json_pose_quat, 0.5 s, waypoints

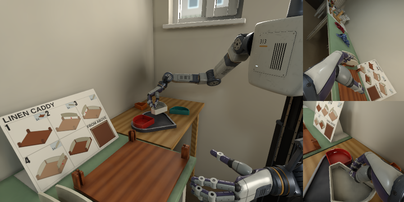R 526 -438 92, 6 48 -87, 98 -18 -3, 0, tips 16 40 123, 22 54 125, 6 52 125, -13 48 121, -28 50 110. L 516 272 197, 67 -74 1, -74 -67 8, 96, tips 15 12 123, 21 -106 124, 4 -106 125, -13 -107 122, -28 -104 102. Base. Camera 700 582 494, -15 -93 -33, -99 16 -2
{"right": {"position": [0.526, -0.438, 0.092], "rotation": [0.172, -0.745, -0.617, -0.183], "gripper": 0.000, "thumb": [0.016, 0.040, 0.123], "index": [0.022, 0.054, 0.125], "middle": [0.006, 0.052, 0.125], "ring": [-0.013, 0.048, 0.121], "little": [-0.028, 0.050, 0.110]}, "left": {"position": [0.516, 0.272, 0.197], "rotation": [0.317, 0.654, -0.259, 0.636], "gripper": 0.096, "thumb": [0.015, 0.012, 0.123], "index": [0.021, -0.106, 0.124], "middle": [0.004, -0.106, 0.125], "ring": [-0.013, -0.107, 0.122], "little": [-0.028, -0.104, 0.102]}, "base": [0.000, 0.000, 0.000]}

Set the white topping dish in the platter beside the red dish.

{"right": {"position": [0.530, -0.427, 0.089], "rotation": [0.176, -0.731, -0.634, -0.181], "thumb": [0.018, 0.074, 0.104], "index": [0.019, 0.035, 0.115], "middle": [0.005, 0.042, 0.120], "ring": [-0.011, 0.042, 0.119], "little": [-0.028, 0.050, 0.109]}, "left": {"position": [0.515, 0.272, 0.198]}}
